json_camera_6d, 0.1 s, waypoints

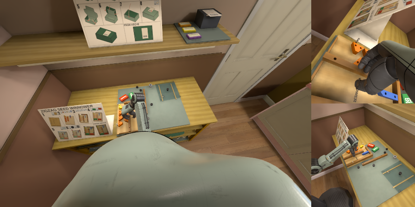R -209 114 881, 12 55 83, -99 6 11, 30, tips 19 32 149, 31 82 150, 9 81 150, -13 48 79. Base. Head -20 57. Camera 876, 0 -55 -84
{"arm": {"position": [-0.209, 0.114, 0.881], "rotation": [-0.013, 0.833, -0.554, -0.993, 0.055, 0.107], "gripper": 0.030, "thumb": [0.019, 0.032, 0.149], "index": [0.031, 0.082, 0.150], "middle": [0.009, 0.081, 0.150], "ring": [-0.013, 0.048, 0.079]}, "base": [0.000, 0.000, 0.000], "head": [-0.350, 0.990]}

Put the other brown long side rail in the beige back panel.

{"arm": {"position": [-0.209, 0.113, 0.882], "rotation": [-0.013, 0.832, -0.554, -0.993, 0.056, 0.108], "gripper": 0.028, "thumb": [0.019, 0.033, 0.149], "index": [0.030, 0.079, 0.150], "middle": [0.008, 0.080, 0.149], "ring": [-0.014, 0.049, 0.079]}, "base": [0.000, 0.000, 0.001], "head": [-0.344, 0.990]}
